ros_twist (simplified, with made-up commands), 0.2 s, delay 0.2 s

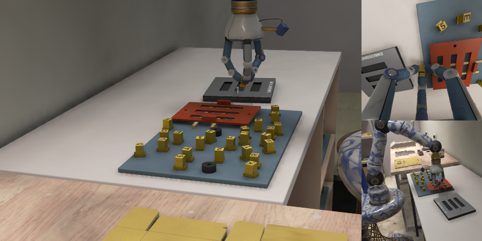R 459 -86 81, 0 0 -100, 61 79 0, 12, tips 0 -15 146, 13 7 146, -11 6 144. Base. Camera 165 1185 395, 32 -90 -31, -94 -33 -3

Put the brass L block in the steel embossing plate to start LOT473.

twist: {linear: {x: 0.097, y: -0.120, z: 0.001}, angular: {x: -0.02, y: -0.02, z: -1.45}}
gripper: {position: 0.000}
thumb: {thumb_x: 0.000, thumb_y: 0.000, thumb_z: 0.000}
index: {index_x: 0.000, index_y: 0.000, index_z: 0.000}
middle: {middle_x: 0.000, middle_y: 0.000, middle_z: 0.000}
cmd_vel: {linear: {x: 0.000, y: 0.000}, angular: {z: 0.00}}
